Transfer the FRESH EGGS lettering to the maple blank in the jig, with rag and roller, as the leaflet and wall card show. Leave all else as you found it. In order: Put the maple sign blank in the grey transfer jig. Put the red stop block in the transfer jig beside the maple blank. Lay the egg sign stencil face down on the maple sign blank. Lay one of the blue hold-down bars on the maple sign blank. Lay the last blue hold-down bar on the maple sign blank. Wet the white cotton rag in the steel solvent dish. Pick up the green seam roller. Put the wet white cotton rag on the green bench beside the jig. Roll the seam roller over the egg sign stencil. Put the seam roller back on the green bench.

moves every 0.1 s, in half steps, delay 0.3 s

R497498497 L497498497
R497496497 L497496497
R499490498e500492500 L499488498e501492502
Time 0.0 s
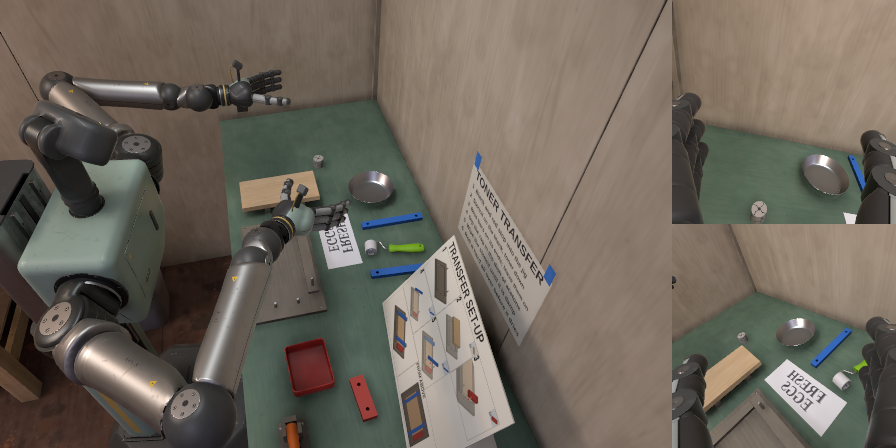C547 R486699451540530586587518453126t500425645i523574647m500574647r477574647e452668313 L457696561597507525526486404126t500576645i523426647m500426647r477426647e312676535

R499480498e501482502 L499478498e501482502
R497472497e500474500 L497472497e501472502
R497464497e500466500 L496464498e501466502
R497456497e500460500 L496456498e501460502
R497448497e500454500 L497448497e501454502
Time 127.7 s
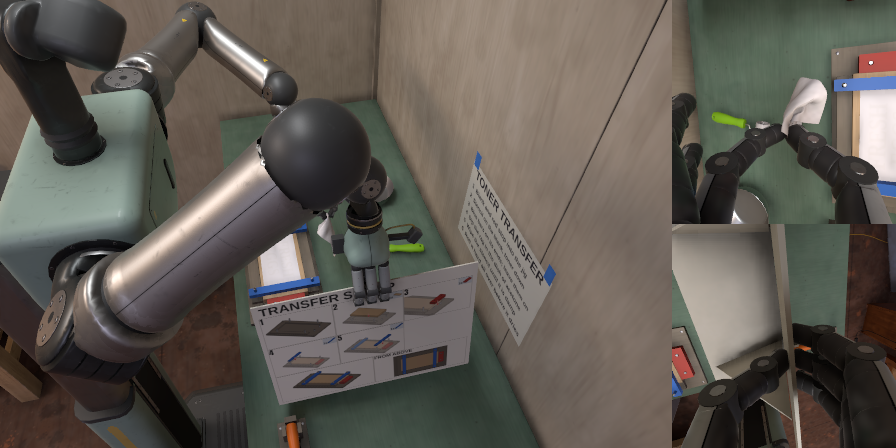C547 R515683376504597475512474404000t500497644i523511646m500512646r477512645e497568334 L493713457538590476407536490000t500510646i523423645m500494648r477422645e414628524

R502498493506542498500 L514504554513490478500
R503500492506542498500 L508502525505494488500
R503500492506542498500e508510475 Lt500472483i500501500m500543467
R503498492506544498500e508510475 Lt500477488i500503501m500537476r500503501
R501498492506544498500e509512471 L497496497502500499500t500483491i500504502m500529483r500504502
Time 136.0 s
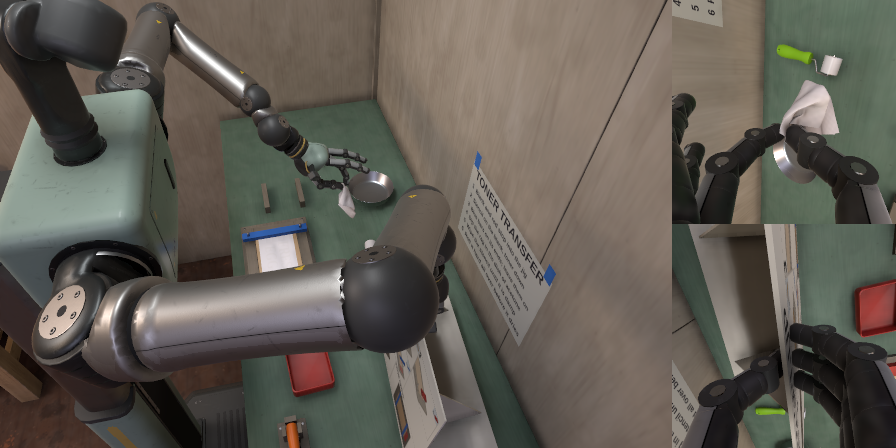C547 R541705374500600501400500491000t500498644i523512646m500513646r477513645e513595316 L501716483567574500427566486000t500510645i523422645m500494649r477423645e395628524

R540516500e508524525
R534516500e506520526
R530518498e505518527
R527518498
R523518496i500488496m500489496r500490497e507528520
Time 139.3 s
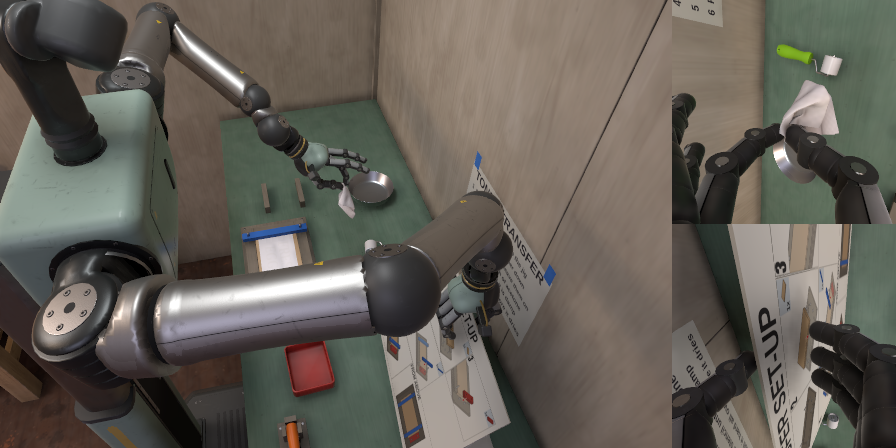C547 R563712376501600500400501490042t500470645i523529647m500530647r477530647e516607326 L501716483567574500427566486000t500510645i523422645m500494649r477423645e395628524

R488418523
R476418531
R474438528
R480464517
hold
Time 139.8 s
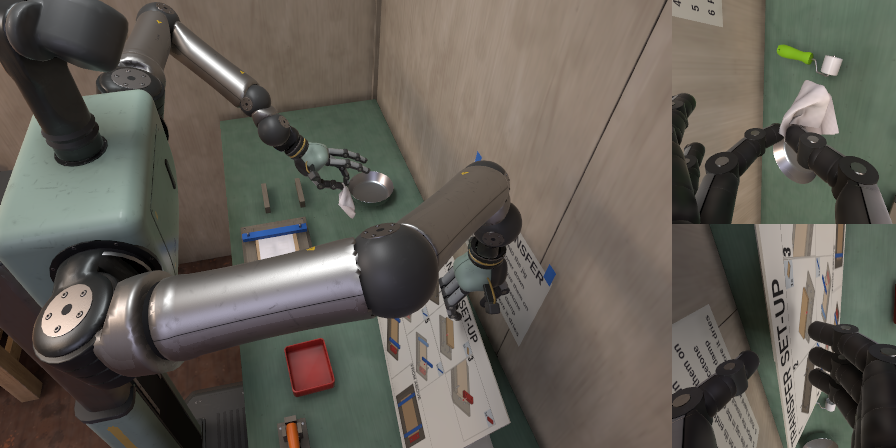C547 R563696380501600500400501491041t500470645i523528647m500528647r477528647e515601327 L501716483567574500427566486000t500510645i523422645m500494649r477423645e395628524

hold
hold
hold
hold
hold
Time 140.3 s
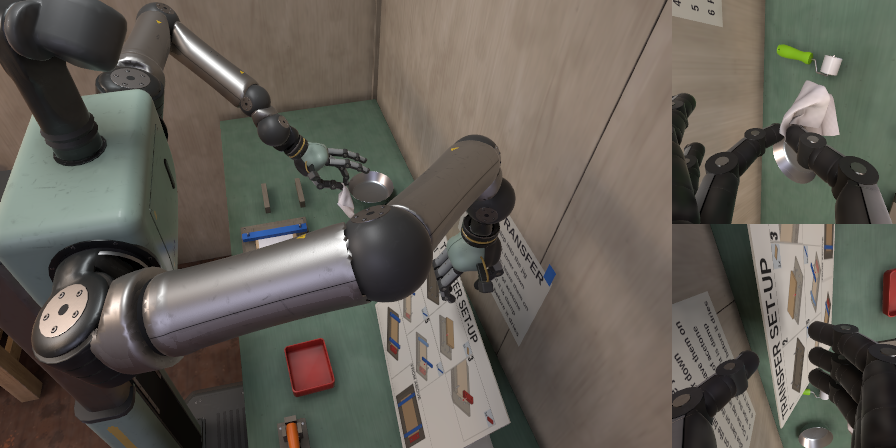C547 R560690383501600500400501491041t500470645i523528647m500528647r477528647e513596329 L501716483567574500427566486000t500510645i523422645m500494649r477423645e395628524

R496498495
hold
R499498496
hold
hold
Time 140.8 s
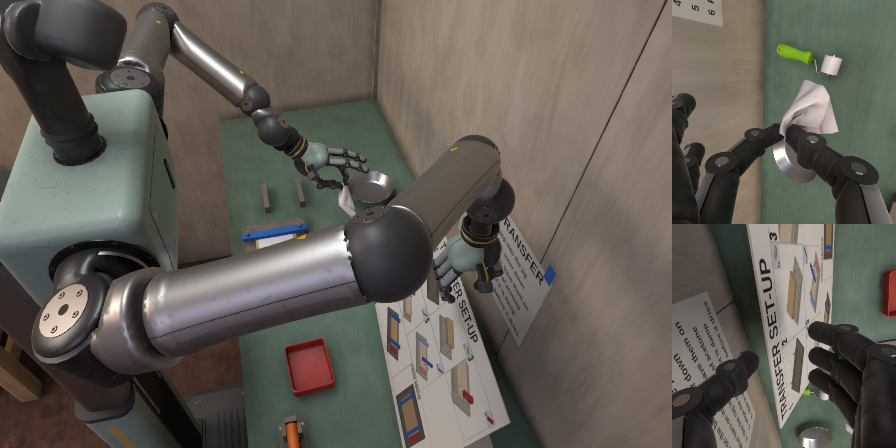C547 R560690383501600500400501491041t500470645i523528647m500528647r477528647e513596329 L501716483567574500427566486000t500510645i523422645m500494649r477423645e395628524

hold
hold
hold
hold
B500505500
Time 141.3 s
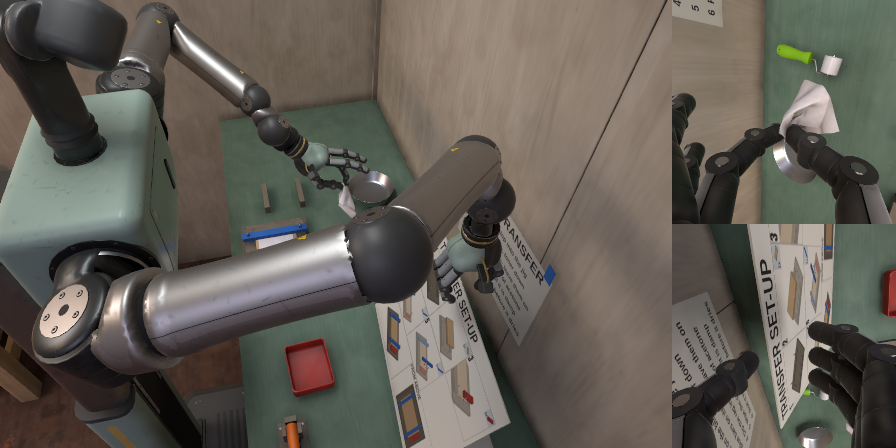C547 R560690383501600500400501491041t500470645i523528647m500528647r477528647e513596329 L501716483567574500427566486000t500510645i523422645m500494649r477423645e395628524

B501513500
B501523500
L498502507 B501532500
R497498508498500501500 B502541500
B503547500
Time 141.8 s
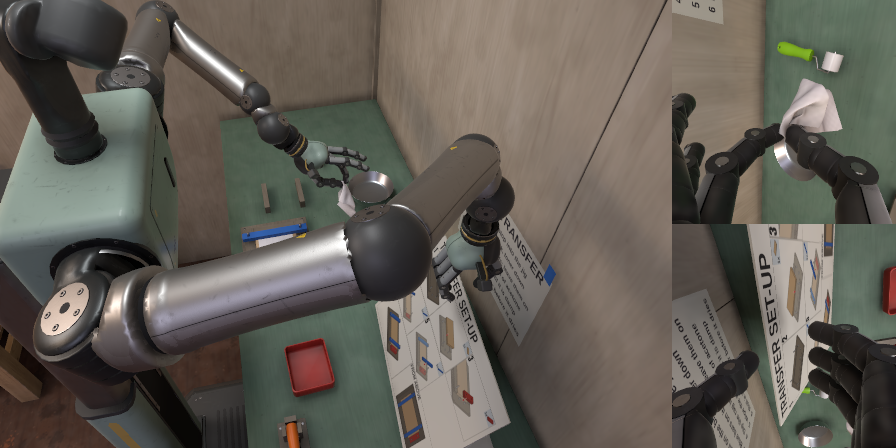C547 R560690387501600500400501491041t500470645i523528647m500528647r477528647e512596334 L500715487567574501427566486000t500510645i523422645m500494649r477423645e394628529

B502552500
B502557500
B503559500
B503561500
B503560499
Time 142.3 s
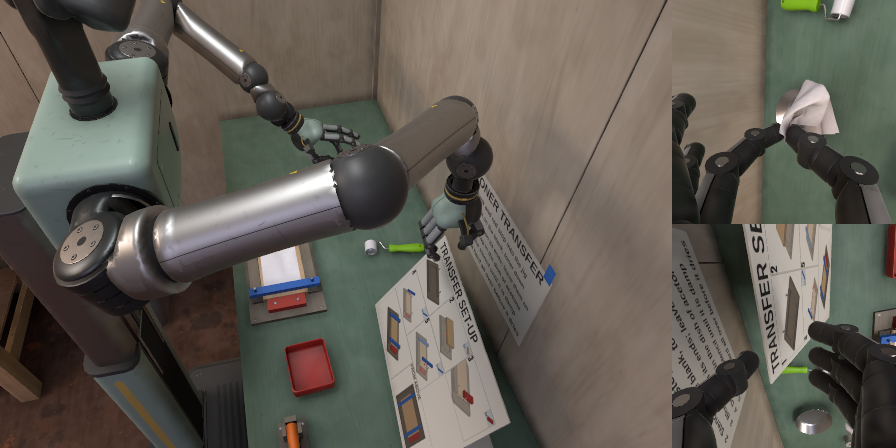C547 R556690411500600500400500491041t500470645i523528647m500528647r477528647e509596354 L497716511567574500427566486000t500510645i523422645m500494649r477423645e391628549

B503557500
B503554500
B502550500
B502543500
B502535500
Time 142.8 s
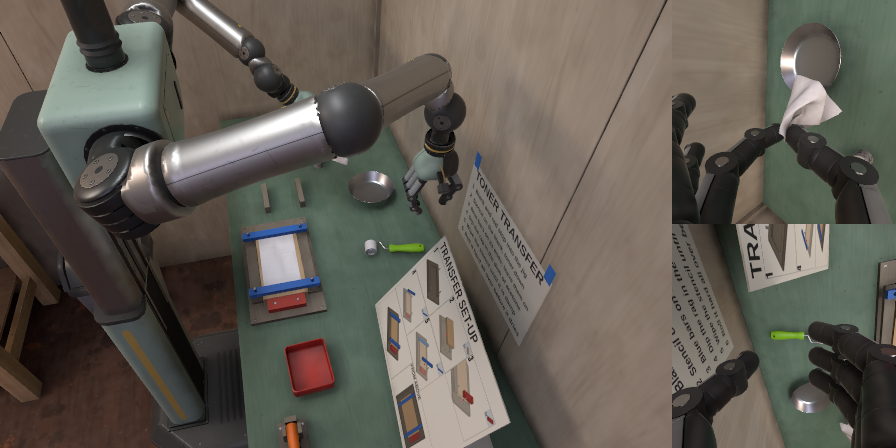C547 R550690443500600500400500491041t500470645i523528647m500528647r477528647e504596386 L491716543567574500427566485000t500510645i523422645m500494649r477423645e386628580

B501526500
B500517500
B500508500
R496498493
hold
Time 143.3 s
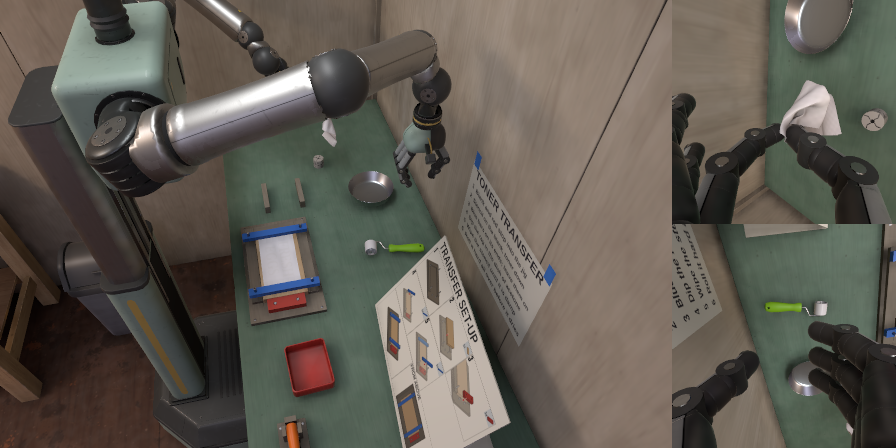C547 R547690463500600499400500491041t500470645i523528647m500528647r477528647e500596407 L488716562567574500427566485000t500510645i523422645m500494649r477423645e382628602

hold
hold
hold
R497498500 L497498500
hold
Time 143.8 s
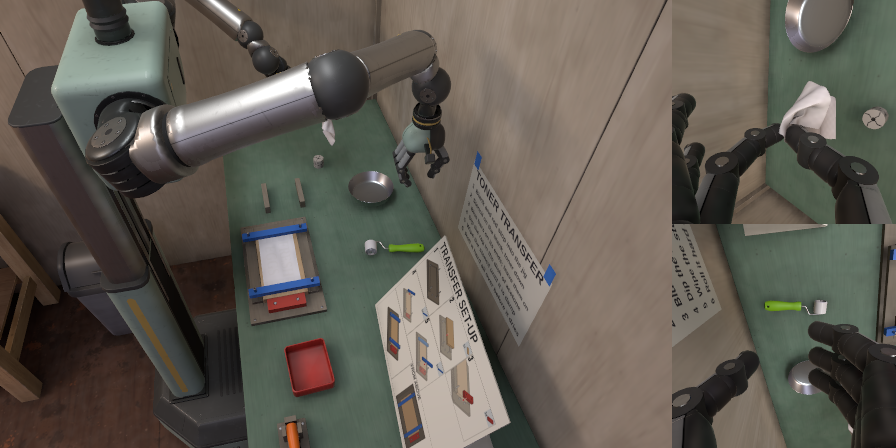C547 R547690462500600500400500491041t500470645i523528647m500528647r477528647e500596409 L488716562567574500427566486000t500510645i523422645m500494649r477423645e382628604

hold
hold
hold
hold
hold
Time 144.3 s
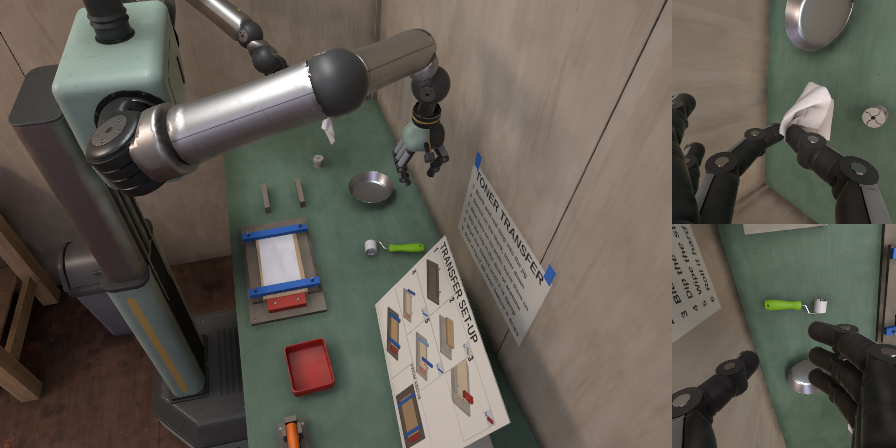C547 R547690463500600500400500491041t500470645i523528647m500528647r477528647e500596409 L488716563567574500427566486000t500510645i523422645m500494649r477423645e382628604

hold
hold
hold
hold
hold
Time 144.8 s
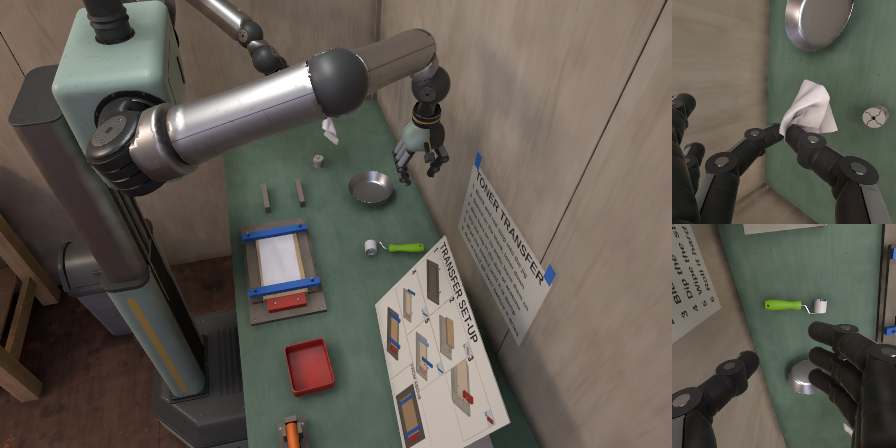C547 R547690463500600500400500491041t500470645i523528647m500528647r477528647e500596409 L488716563567574500427566486000t500510645i523422645m500494649r477423645e382628604

hold
hold
hold
hold
hold
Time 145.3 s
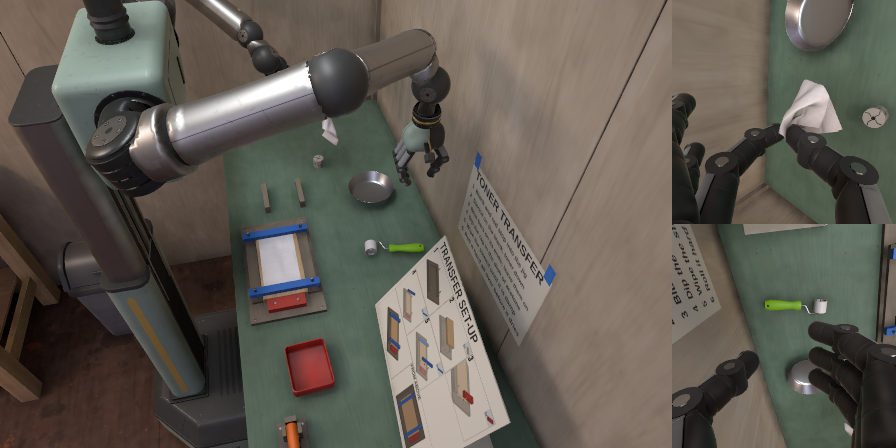C547 R547690463500600500400500491041t500470645i523528647m500528647r477528647e500596409 L488716563567574500427566486000t500510645i523422645m500494649r477423645e382628604

hold
hold
hold
hold
hold
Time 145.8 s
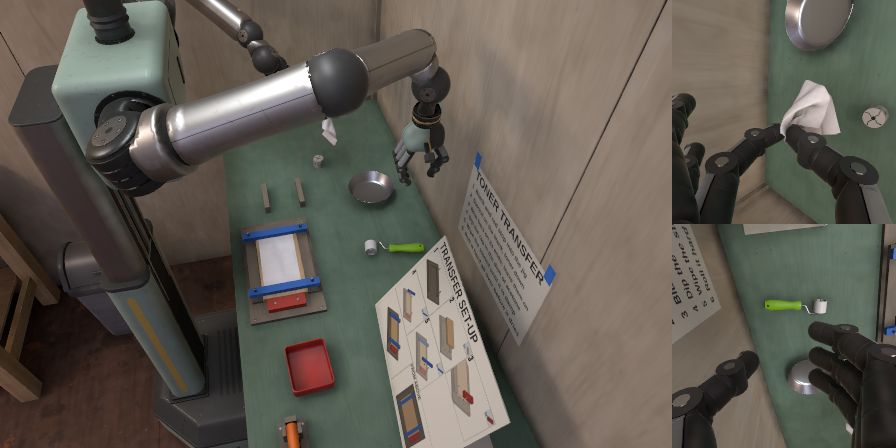C547 R547690463500600500400500491041t500470645i523528647m500528647r477528647e500596409 L488716563567574500427566486000t500510645i523422645m500494649r477423645e382628604

hold
hold
hold
hold
hold
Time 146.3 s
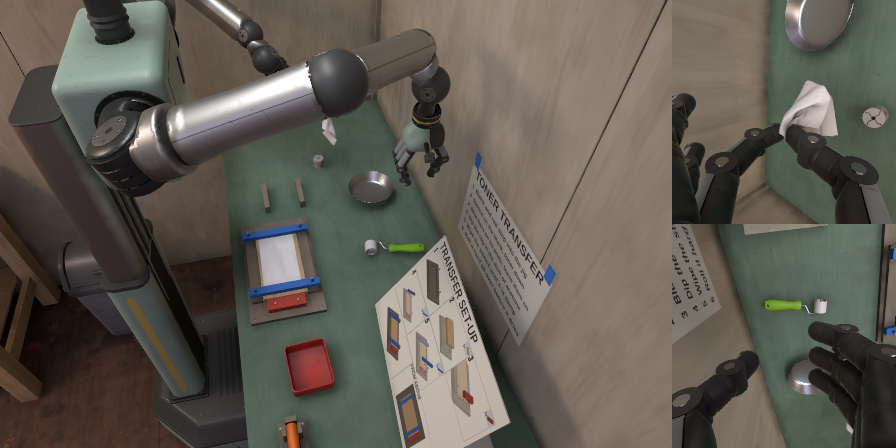C547 R547690463500600500400500491041t500470645i523528647m500528647r477528647e500596409 L488716563567574500427566486000t500510645i523422645m500494649r477423645e382628604

hold
hold
hold
hold
hold
hold
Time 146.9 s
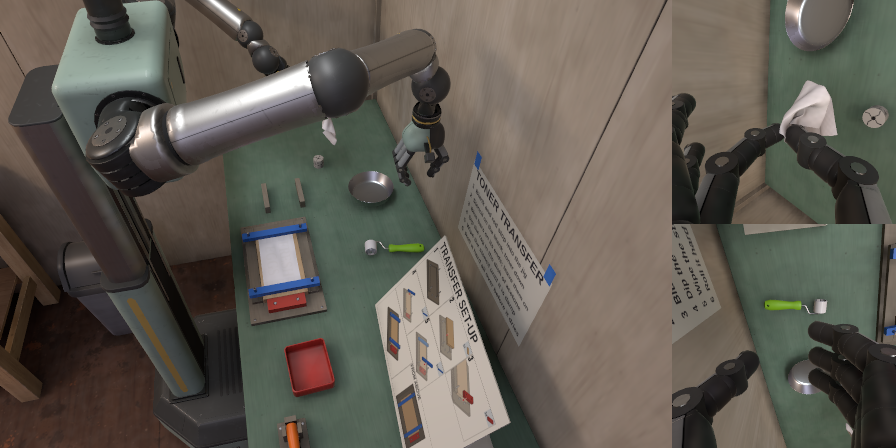C547 R547690463500600500400500491041t500470645i523528647m500528647r477528647e500596409 L488716563567574500427566486000t500510645i523422645m500494649r477423645e382628604

hold
hold
hold
hold
hold
hold
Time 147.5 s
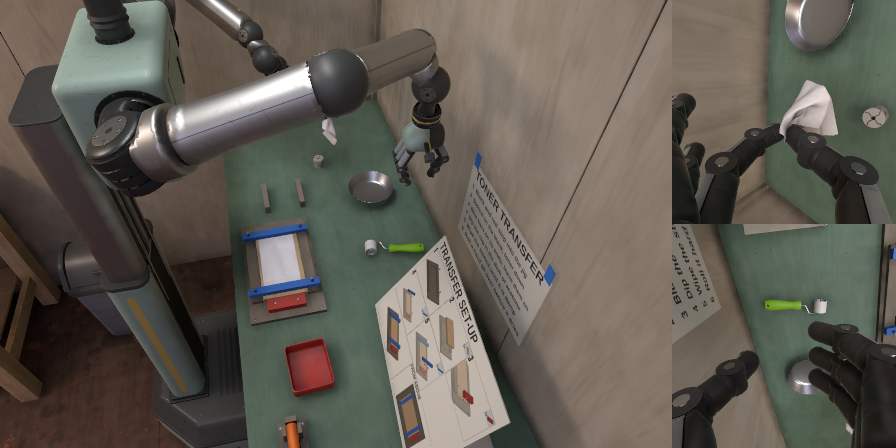C547 R547690463500600500400500491041t500470645i523528647m500528647r477528647e500596409 L488716563567574500427566486000t500510645i523422645m500494649r477423645e382628604

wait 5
R497518500503488497500i500499500m500499500r500498500
R497540503503474495500t500501500r500499500
R498560504505460493500t500506499i500497499m500497499r500496499
R498574507508450491500t500502500i500499500m500499500r500499500
R498582510507444489500t500504499i500497499m500497499r500497499
R497582508504444489500t500499500i500500501m500500501r500501500
R497582508502444490500e510552505
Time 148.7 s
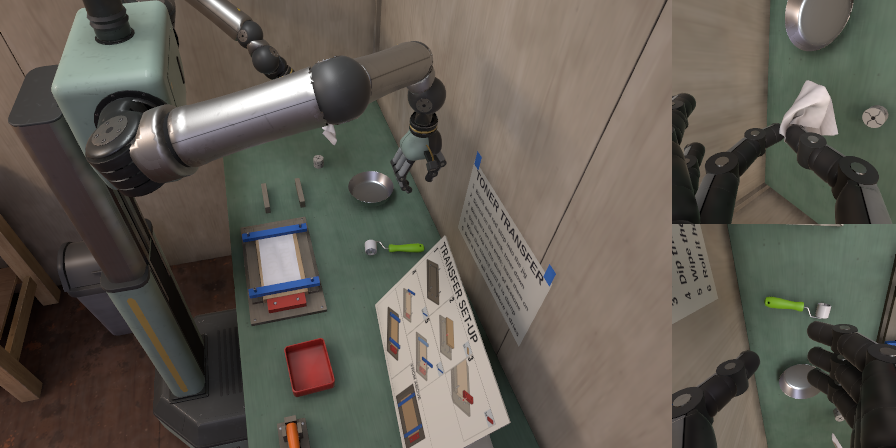C547 R547698464503600502404503473038t500471644i523527646m500527646r477527647e501599408 L488716563567574500427566486000t500510645i523422645m500494649r477423645e382628604

R498584510501444492500t500499501e511568509
R499582511499444493500t500499501e507566515
R499584508496444493500e502568527
R498586510493442495500e497574537
R498582510492444499500e492576546
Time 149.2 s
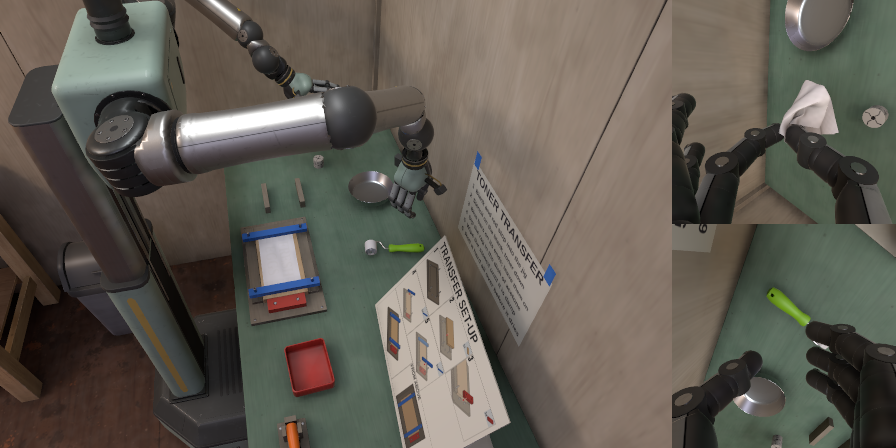C547 R547721467508599508431511428037t500472644i523527647m500527647r477526646e503612408 L488716563567574500427566486000t500510645i523422645m500494649r477423645e382628604

R497582508490446503500e486576564
R497578508490448506500e477580575
R498564507492458506500e473574576
R498544504494472505500e470558563
R497520500496486501500e480534538
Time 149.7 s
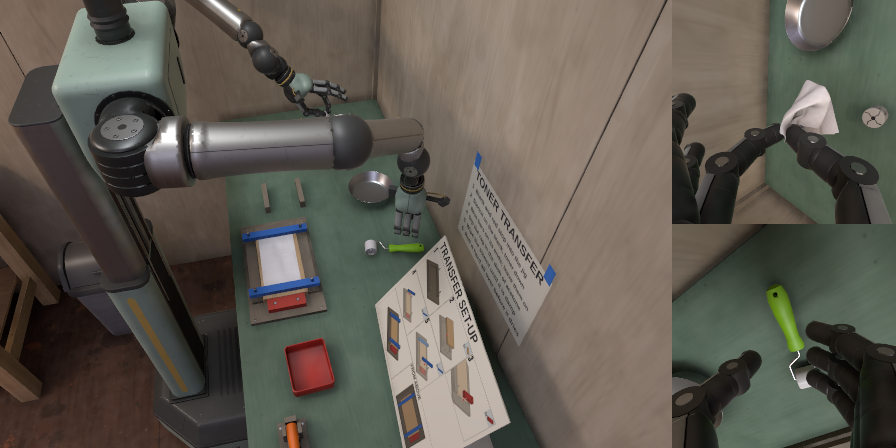C547 R547744470505600505477506403037t500472645i523527647m500527647r477526646e502631419 L488716563567574500427566486000t500510645i523422645m500494649r477423645e382628604

hold
hold
hold
hold
hold
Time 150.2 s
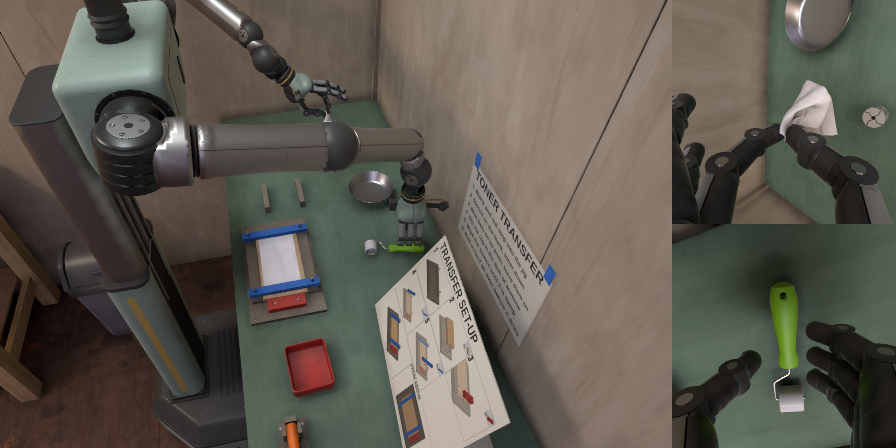C547 R547755472500600500501500400037t500472645i523527647m500527647r477526646e497643431 L488716563567574500427566486000t500510645i523422645m500494649r477423645e382628604

hold
hold
hold
hold
hold
hold
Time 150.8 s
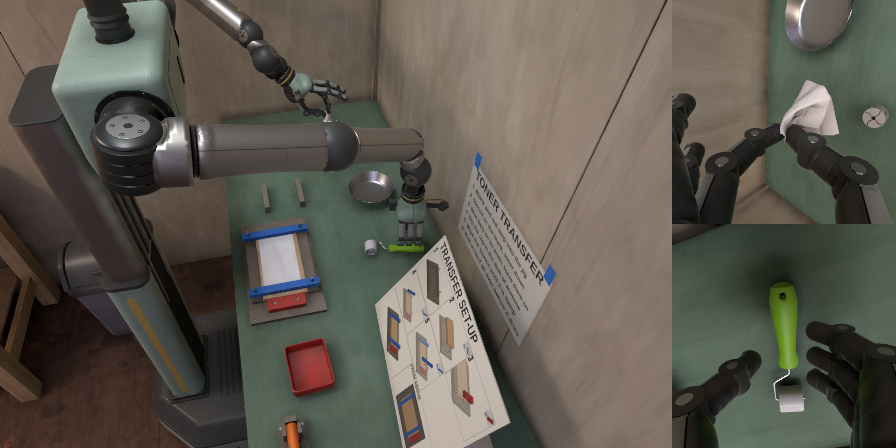C547 R547755472500600500500500400037t500472645i523527647m500527647r477526646e497643431 L488716563567574500427566486000t500510645i523422645m500494649r477423645e382628604

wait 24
R482522500
R469546500e487542506
R466558500
R477550498
R485542497
R493528498
R496514498
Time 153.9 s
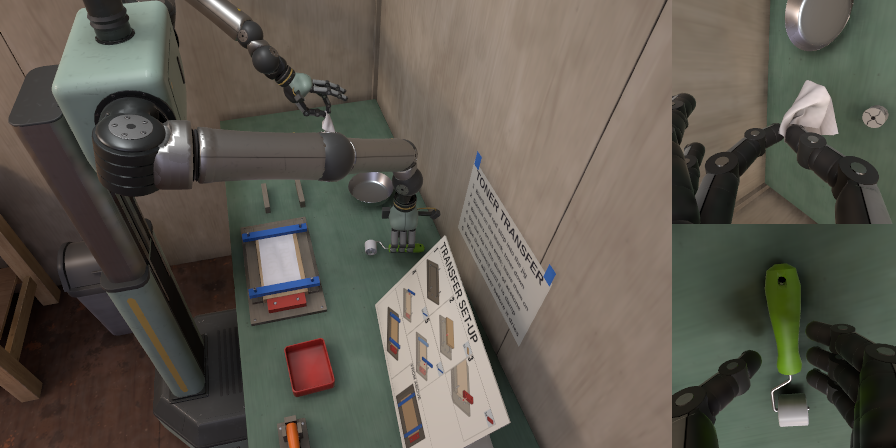C547 R542766473500600500500500400037t500472645i523527647m500527647r477526646e494651432 L488716563567574500427566486000t500510645i523422645m500494649r477423645e382628604

R496506498
hold
hold
R496504498t500503500i500496500m500497500r500497500
R496502498t500507500i500493500m500493500r500494500
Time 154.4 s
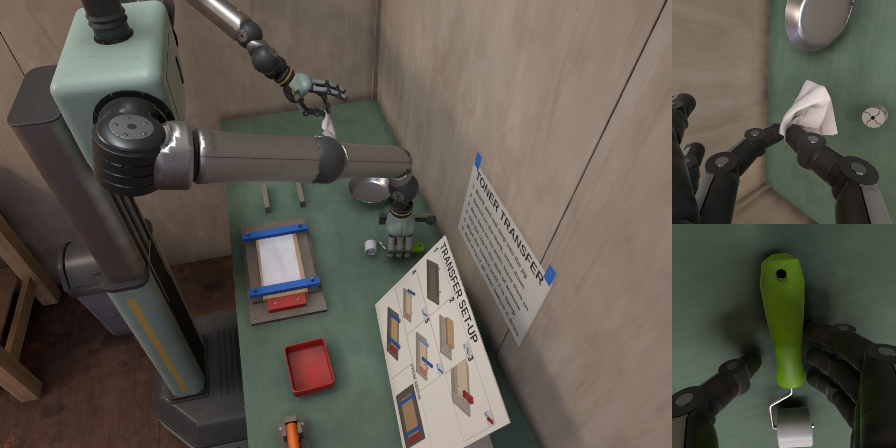C547 R542769473501600499500499400037t500472645i523526647m500527647r477526646e491655435 L488716563567574500427566486000t500510645i523422645m500494649r477423645e382628604

Rt500510500i500489500m500490500r500491500
R495504497t500512500i500488500m500488500r500489500
Rt500504500i500498500m500498500r500499500
R495506494t500512495i500494498m500495498r500495498
R495508494t500523489i500488495m500490496r500489496
Rt500529484i500483493m500485494r500484494
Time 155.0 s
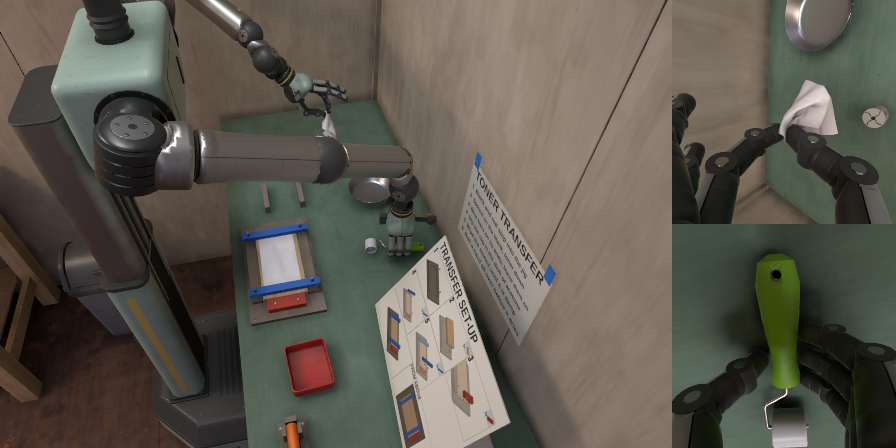C547 R542769473501600500500500400020t500480645i523517647m500517647r477518647e492654434 L488716563567574500427566486000t500510645i523422645m500494649r477423645e382628604

Ri500484494
R495506497i500484494r500484494
Rt500527486
hold
hold
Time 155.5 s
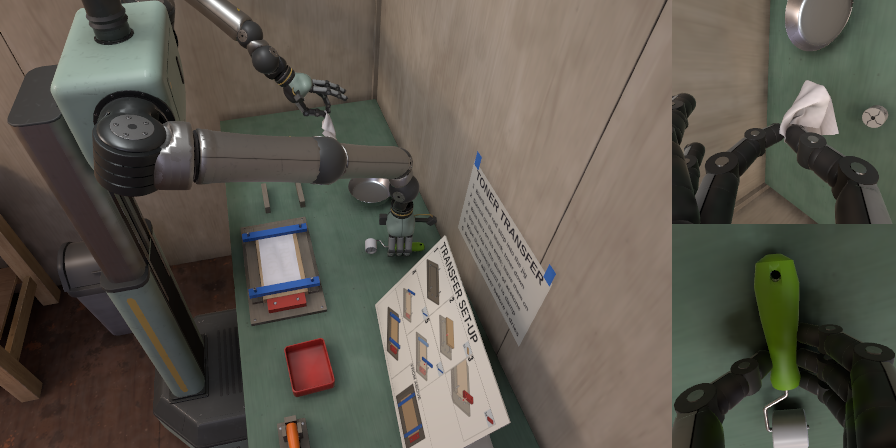C547 R542769473501600500500500400016t500483644i523517646m500516646r477517646e492655435 L488716563567574500427566486000t500510645i523422645m500494649r477423645e382628604

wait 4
R495482497 L509504495502504487500
R495456497 L521508490503508476500
R490434495 L524510488500506466500t500482492m500529483r500499500
R479424494 L528512487496502459500t500479489m500533479
R468418490502508506500 L532514488488494458500t500477487m500537475
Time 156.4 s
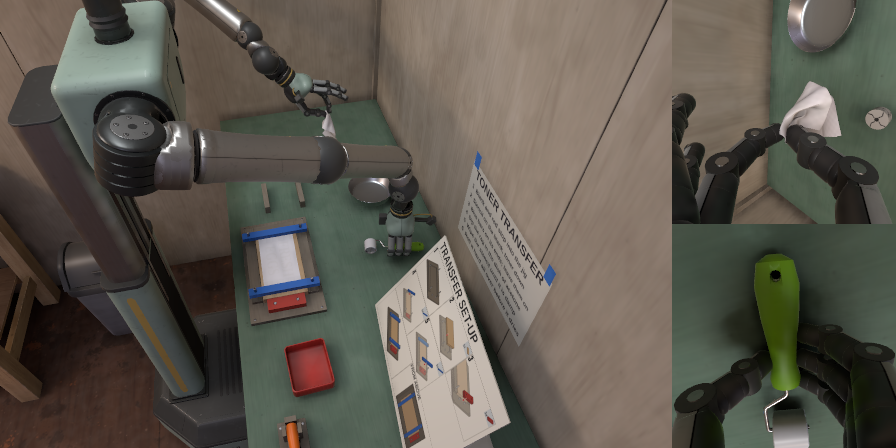C547 R541768473500600500501500400015t500483643i523517646m500516646r477517646e493653433 L489716562570572500429569487000t500510645i523422645m500494649r477423645e382628604

R458418488503518513500 L535516486476484460500t500474485m500541471
R461432488503530521500 L538518483467474468500t500472483m500544466e568576484
R472452489503540529500 L541518481463468479500t500469481m500547462e563576478
R478466490506546532500 L544516481460462490500
R481472490506548532500 L544514481459462498500
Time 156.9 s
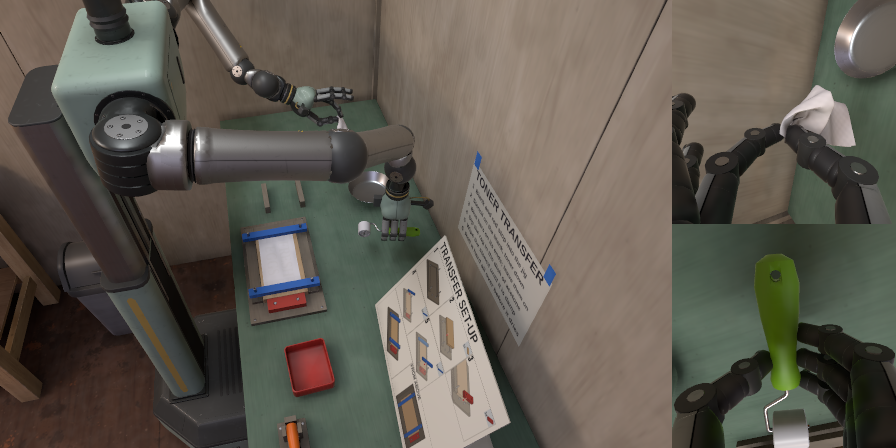C547 R535749471497600501494501400015t500483643i523517646m500516646r477517646e502638418 L498719560590544497456587478000t500510645i523422645m500494649r477422645e392638603

R480472488505546533500 L543512479460462505500
R480470488506546532500 L541512481462462511500
R478470490506546532500 L541512481463464516500
R478474487505546533500e500506476 L544510481462464520500
R480480486503542531500e502502477 L543508482466468521500
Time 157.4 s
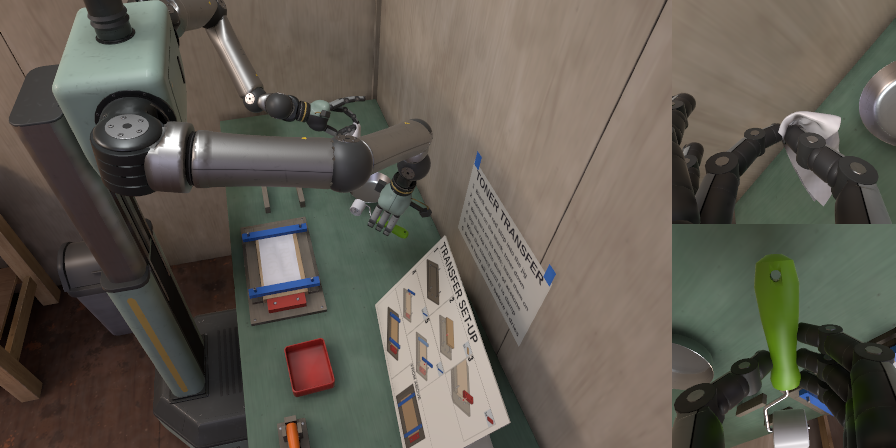C547 R528739470472595512454498411015t500483643i523517646m500516646r477517646e502638412 L511724555591539514478574436000t500509645i523422645m500494648r477422645e406654598

R481486484499534527500e499500480 L535508486473474521500
R480490483498532525500 L531506490474476519500e520536477
R480490483499532527500 L529506491473476521500m500546462e517558464
R476492478498534528500e497512471 L528510489473476523500e527574448
R475494477496534529500e494514466 L528508489474478522500e532580433
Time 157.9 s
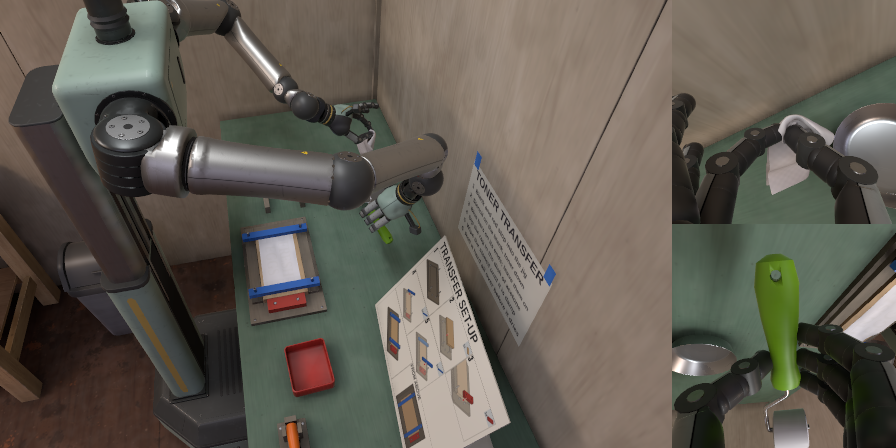C547 R523733467455585529425482436015t500483643i523517646m500516646r477517646e503639403 L522728551577559524492546412000t500509645i523422645m500494648r477422645e416657594

R474494475499538533500 L523506490477482519500e527582427
R472494474499540535500 L513506494486488515500t500471482m500545464r500501500e520564438
R470494471496540538500 L505502496494492508500t500476487i500502501m500539473r500502501e514534461
R469492473494538539500e481520453 Lt500481491i500504502m500531481r500504501
R471492475494538539500e481520453 L498496501t500485493i500503501m500527485r500503501
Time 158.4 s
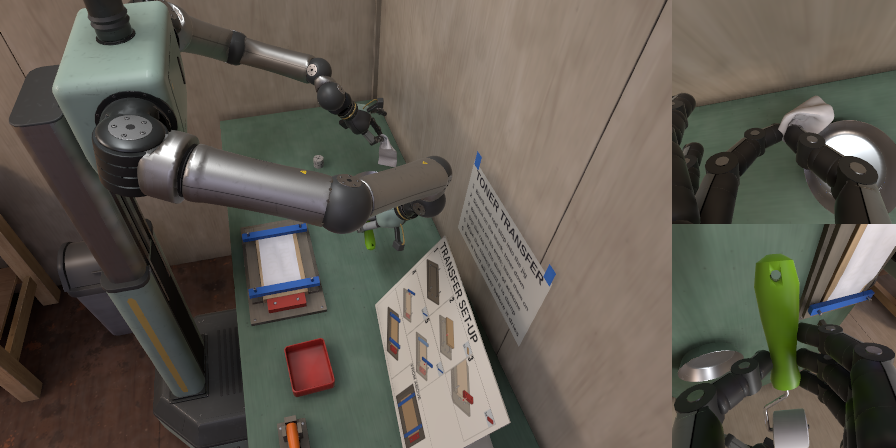C547 R517731462445570546416456467015t500483643i523517646m500516646r477517646e500646388 L531731549558579521505522403000t500509645i523422645m500494648r477422645e422678578

R469494473494538542500 Li500501500r500501500
R471492475494536542500 Li500498499r500498499
R471494472494534542500 Lr500497499
R471494472494534542500
R469494473492534543500
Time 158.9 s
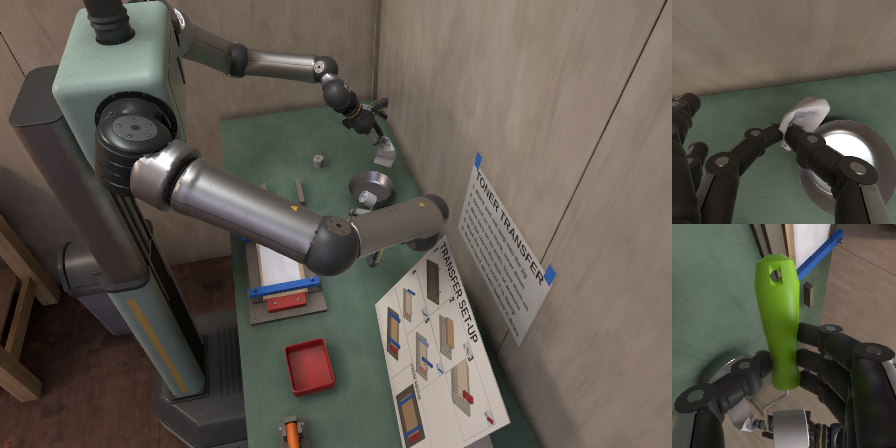C547 R510729456442554561430429497015t500483643i523517646m500516646r477517646e495652376 L531731549556580521507521402000t500509645i523426646m500494649r477426646e423680576

R468492475492534543500t500526487r500483493 Li500499500
R468492475492532546500
R471494475493530548500
R472494477493530548500
R469494476493528548500
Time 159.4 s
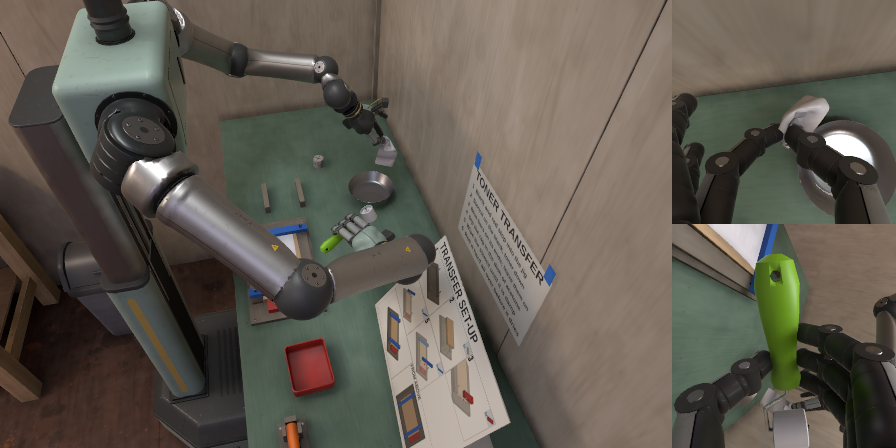C547 R503727449447537576466408521015t500483643i523517646m500516646r477517646e484661361 L531731549556580521507521402000t500509645i523423645m500494649r477423645e423680576

R468494475496526548500
R468494475495526549500
R471494475495524549500
R469492476495522549500
R469492476496520551500
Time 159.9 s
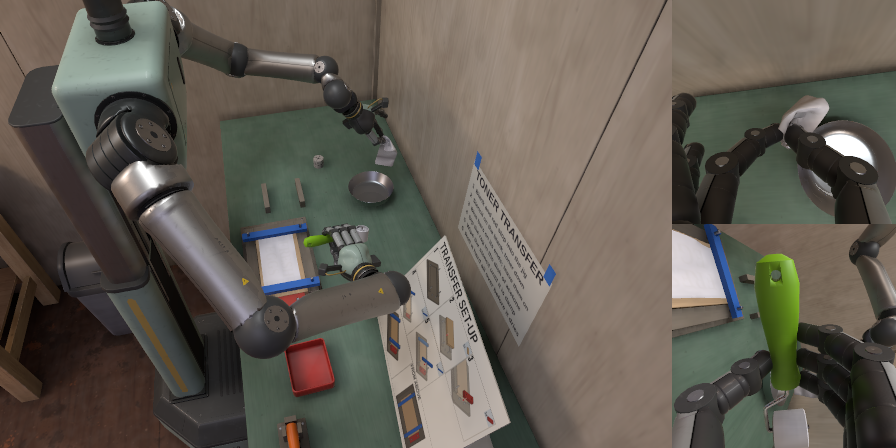C547 R495726443456520587517406530015t500483644i523517646m500516646r477517646e469669349 L531731549556580521507521402000t500509645i523423645m500494649r477423645e423680576

R469494476495518552500
R469494476496518554500
R469492476496516554500
R468492478496512554500
R471492478496510554500
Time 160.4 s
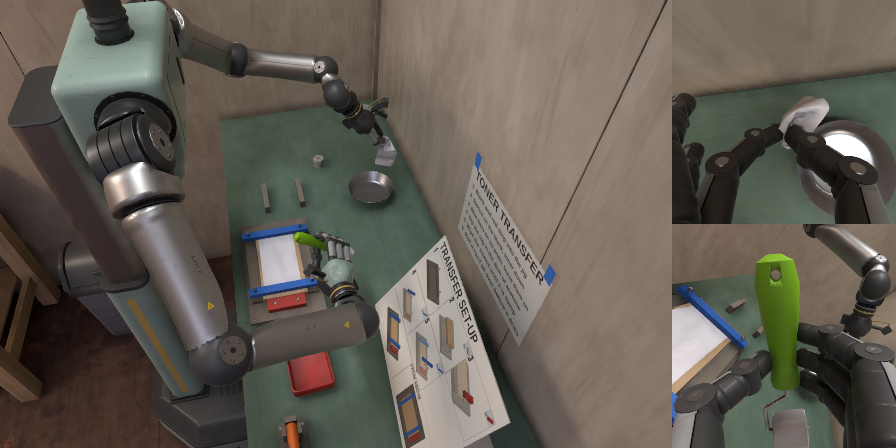C547 R488724437468508594563428528015t500483643i523517646m500516646r477517646e452673340 L531731549556580521507521402000t500509645i523423645m500494649r477423645e423680576

R471494478496508554500
R471494478496504554500
R473492481498502549500
R480494486498502538500
R485496492500502524500
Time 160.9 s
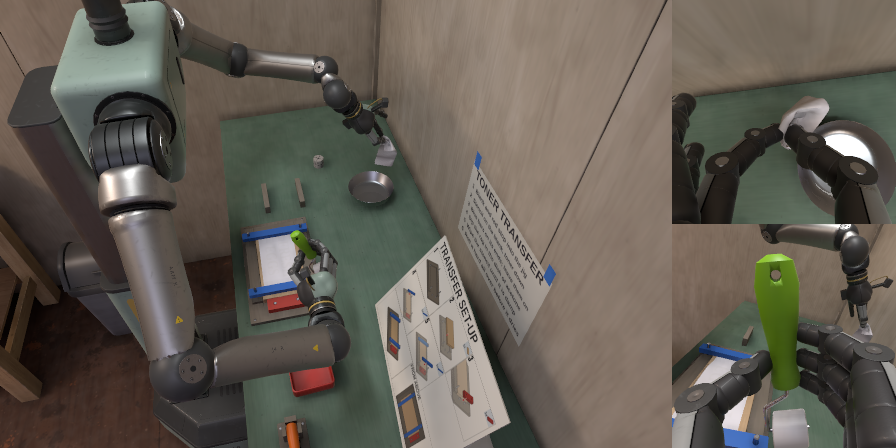C547 R480722430477499597593470522015t500483643i523517646m500516646r477517646e439674335 L531731549556580521507521402000t500509645i523423645m500494649r477423645e423680576

R490496495499500511500
hold
R498500501500500500500
hold
hold
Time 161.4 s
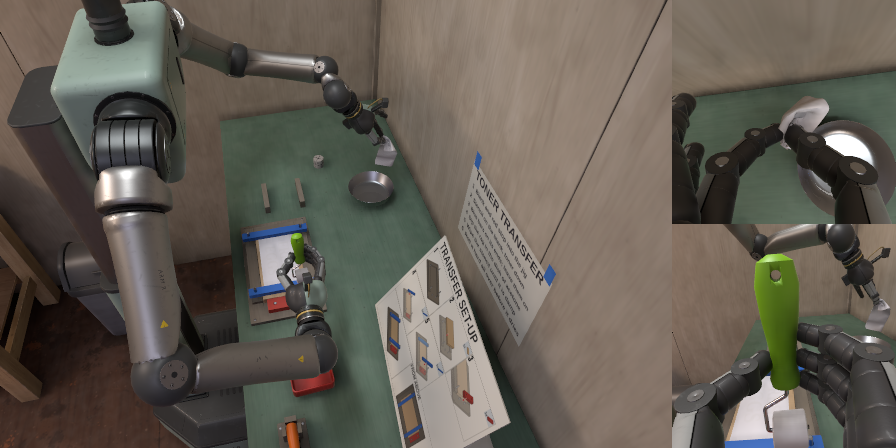C547 R476721427479495598598500521015t500483643i523517646m500516646r477517646e433674334 L531731549556580521507521402000t500509645i523423645m500494649r477423645e423680576

hold
R497498503
R497498505
hold
hold
R497498500
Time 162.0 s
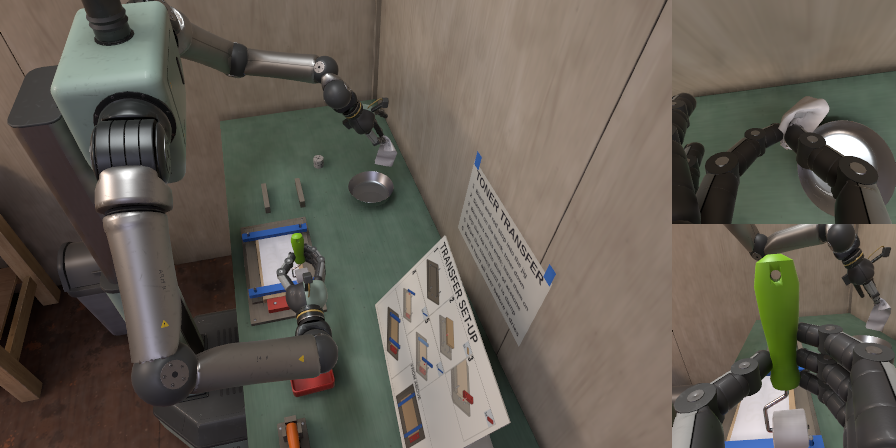C547 R476721427479495598598500521015t500483643i523517646m500516646r477517646e433674334 L531731549556580521507521402000t500509645i523423645m500494649r477423645e423680576

hold
B495494500
B486483499
L495494497 B477472499
B473467498
B474468498
B481477499
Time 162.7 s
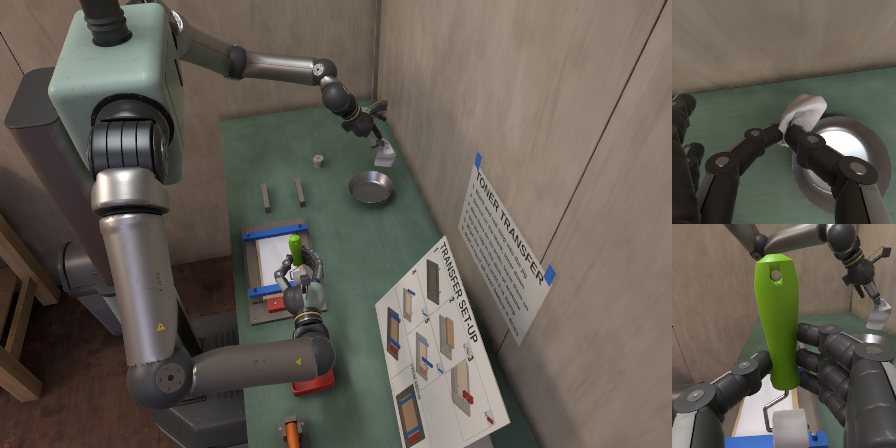C547 R474721424480496598598500521015t500483643i523517646m500516646r477517646e431674330 L529732545556580521507520402000t500509645i523423645m500494649r477423645e421680573

hold
hold
hold
hold
hold
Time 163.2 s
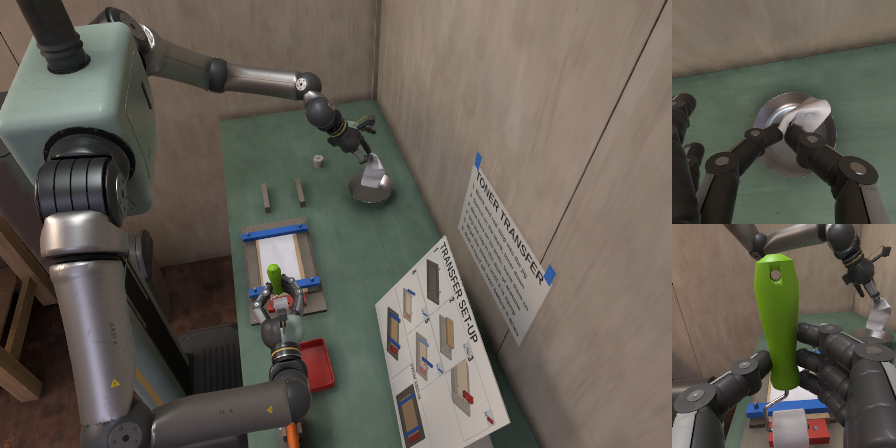C547 R465721406480494598598500520015t500483643i523517646m500516646r477517646e422675315 L521730527556580522507522403000t500509645i523423645m500494649r477423645e414680557

hold
Rt500525488i500483494m500486495r500482493
hold
hold
hold
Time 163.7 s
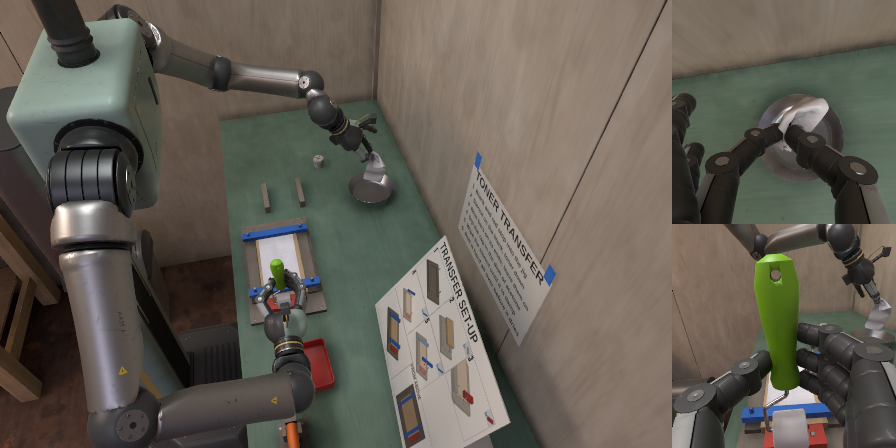C547 R466721408480495598598500520015t500483644i523517646m500516646r477517646e423674315 L522730529556580521507521402000t500509645i523423645m500494649r477423645e414680558

hold
hold
hold
hold
hold
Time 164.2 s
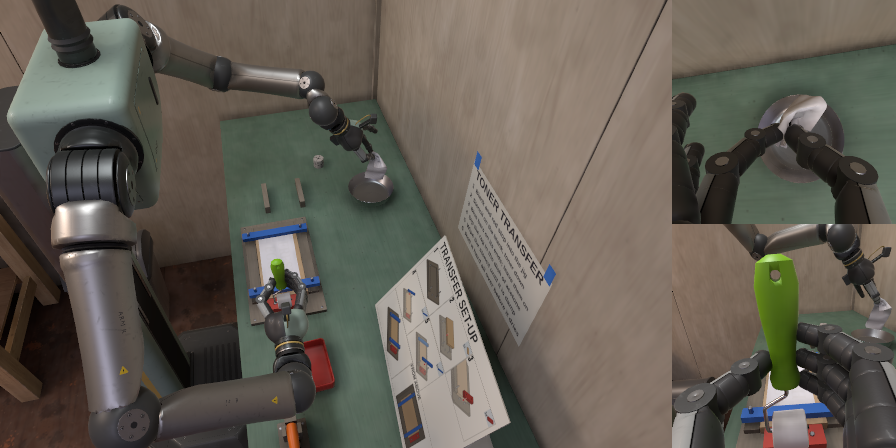C547 R466721409480495598598500520015t500483644i523516646m500516646r477517646e423674315 L522731530556580521507521402000t500509645i523423645m500494649r477423645e414680558

hold
hold
hold
hold
hold
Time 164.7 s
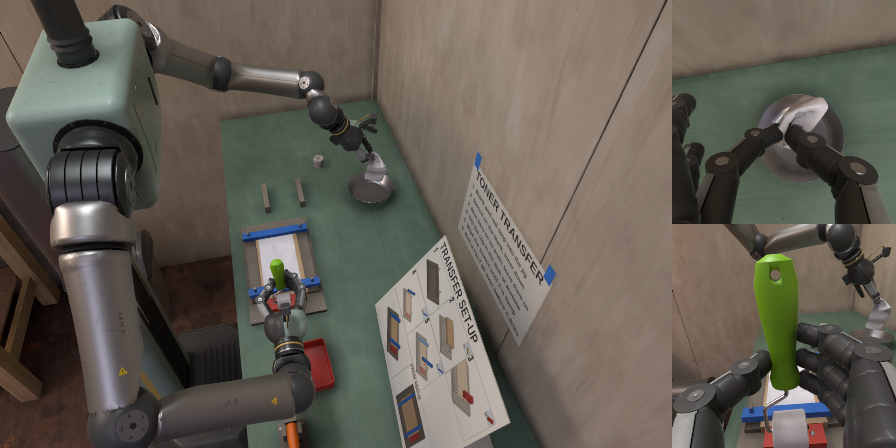C547 R466721408480495598598500520015t500483644i523516646m500516646r477517646e423674315 L522731530556580521507521402000t500509645i523423645m500494649r477423645e414680558

hold
hold
hold
hold
hold
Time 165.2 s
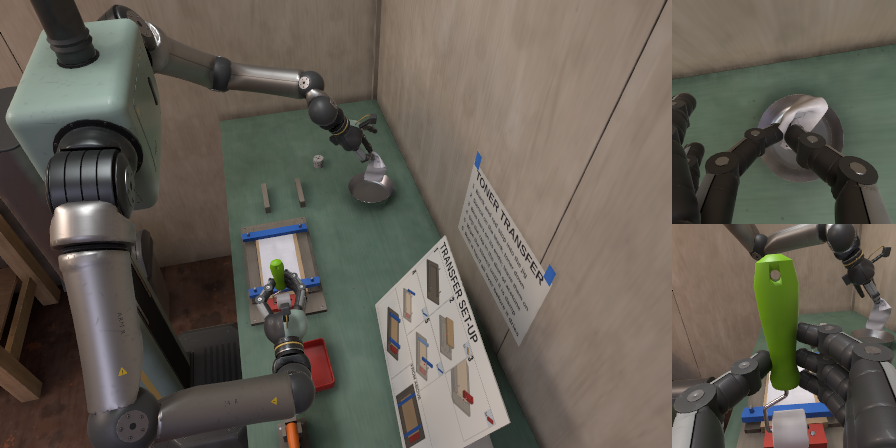C547 R466721408480495598598500520015t500483644i523516646m500516646r477517646e423674315 L522731530556580521507521402000t500509645i523423645m500494649r477423645e414680558

hold
hold
hold
hold
hold
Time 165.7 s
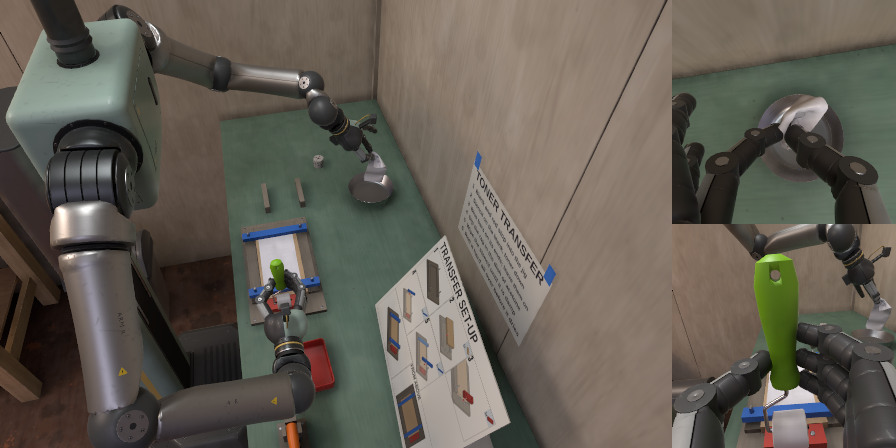C547 R466721408480495598598500520015t500483644i523516646m500516646r477517646e423674315 L522731530556580521507521402000t500509645i523423645m500494649r477423645e414680558

hold
hold
L500520503e493508495
L501544504e485516492
L498564504t500483492m500529483e480522488
L498572504t500480490m500533479e480524486
